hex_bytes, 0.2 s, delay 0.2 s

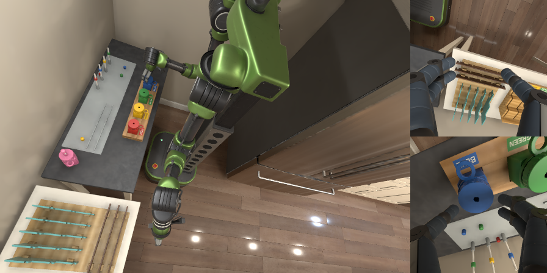R -29 1034 886, -13 99 -3, -35 -8 -93, 59, tips 0 -39 145, 12 37 146, -12 38 146. L 98 861 10, 0 100 0, 9 0 -100, 70, tips 0 44 146, 12 -43 147, -12 -43 147. Base. Camera 2012, 30 85 43, 94 -33 0

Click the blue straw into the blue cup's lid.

5368BB87080A8ED6D18558008008008008008008008008007F780180280080080071C800800800800800800800800800800800800
